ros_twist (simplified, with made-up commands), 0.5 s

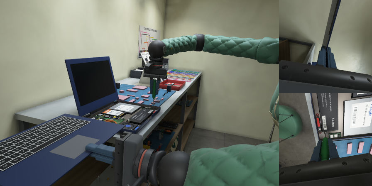R 696 12 108, -1 0 -100, 99 12 -1, 17. L 654 613 88, 100 0 0, 0 0 100, 3. Base. Camera 392 999 343, 35 -91 -23, -93 -37 6

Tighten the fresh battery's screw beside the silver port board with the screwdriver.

right_twist: {linear: {x: -0.003, y: 0.000, z: 0.001}, angular: {x: 0.01, y: -0.01, z: 1.97}}
right_gripper: {position: 0.000}
left_twist: {linear: {x: 0.000, y: 0.000, z: 0.000}, angular: {x: 0.00, y: 0.00, z: 0.00}}
left_gripper: {position: 0.000}
cmd_vel: {linear: {x: 0.000, y: 0.000}, angular: {z: 0.000}}
